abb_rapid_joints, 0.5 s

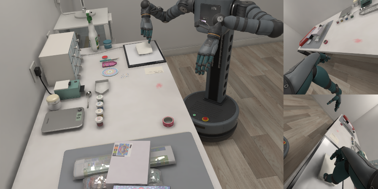R joints -34 49 64 129 95 -91 -39, 275 -343 814, 11 -7 -99, 70 71 3, 33, tips 15 13 124, 15 80 126, 6 43 74, -10 40 66, -21 39 60. L joints 87 51 -77 115 60 -84 63, 478 149 849, 0 0 -100, -100 0 0, 96, tips 15 12 123, 21 -106 124, 4 -106 125, -13 -107 122, -28 -104 102. Torso joints 561. Camera 1471 609 1459, -61 -54 -58, -61 78 -9
T_ROB_R: MoveAbsJ [-34.1,49.3,63.7,129.4,95.0,-91.2,-38.7], vmax, fine, tool0;
T_ROB_R: g_MoveTo 33.0;
T_ROB_R: Set_thumb [15.0,13.5,124.5];
T_ROB_R: Set_index [15.1,79.9,125.6];
T_ROB_R: Set_middle [6.1,43.1,74.3];
T_ROB_R: Set_ring [-10.0,39.8,65.7];
T_ROB_R: Set_little [-21.3,38.9,59.6];
T_ROB_L: MoveAbsJ [86.9,50.8,-76.5,115.3,59.8,-84.1,63.2], vmax, fine, tool0;
T_ROB_L: g_MoveTo 96.0;
T_ROB_L: Set_thumb [15.1,12.0,123.1];
T_ROB_L: Set_index [21.1,-105.7,124.2];
T_ROB_L: Set_middle [4.0,-106.2,125.3];
T_ROB_L: Set_ring [-12.5,-106.9,121.5];
T_ROB_L: Set_little [-28.1,-104.4,102.2];
Set_torso [561.0];

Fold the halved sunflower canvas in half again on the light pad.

T_ROB_R: MoveAbsJ [-35.8,46.1,58.7,129.4,89.8,-88.1,-42.8], vmax, fine, tool0;
T_ROB_R: g_MoveTo 20.0;
T_ROB_R: Set_thumb [15.0,19.9,124.0];
T_ROB_R: Set_index [15.2,70.7,125.2];
T_ROB_R: Set_middle [6.1,43.6,73.0];
T_ROB_R: Set_ring [-10.0,39.7,65.8];
T_ROB_R: Set_little [-21.4,39.1,58.9];
